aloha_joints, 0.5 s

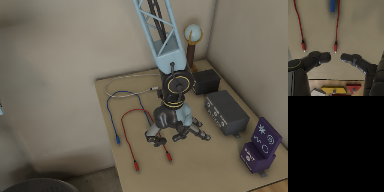R joints 28 49 1 113 -2 18 -11, 590 -262 82, 0 1 -100, 97 -23 0, 21, tips 0 -23 158, 30 122 159, 0 21 160, -30 122 159. Torso joints 628. Base. Camera 258 -677 757, 37 65 -67, 86 -50 -1
[0.482, 0.856, 0.023, 1.966, -0.035, 0.320, -0.200, 0.14, 0.000, -0.023, 0.158, 0.030, 0.122, 0.159, 0.000, 0.021, 0.160, -0.030, 0.122, 0.159, 0.628, 0.000, 0.000, 0.000]

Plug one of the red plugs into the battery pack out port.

[0.478, 0.929, 0.018, 1.947, -0.036, 0.249, -0.198, 0.14, 0.000, -0.023, 0.158, 0.030, 0.126, 0.156, 0.000, 0.021, 0.161, -0.030, 0.126, 0.156, 0.628, 0.000, 0.000, 0.000]
